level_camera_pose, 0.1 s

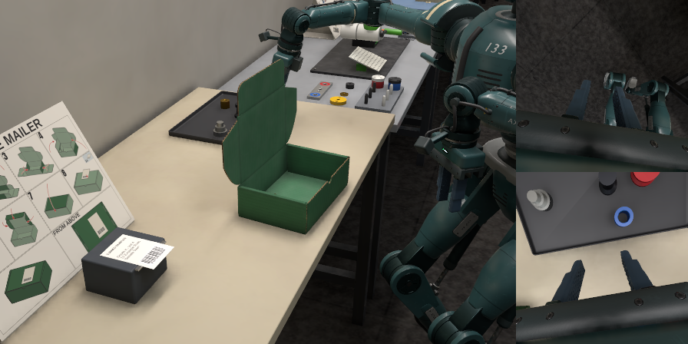R 53 636 1728, -23 97 6, 35 2 94, 55. L 360 609 1051, -1 100 -1, -27 0 96, 34. Base. Camera 752, 0 46 89, 100 1 0
R513659682477597506535502594055 L590652513499600499473500596034 B500500500

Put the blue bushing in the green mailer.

R504660695478597506534502594055
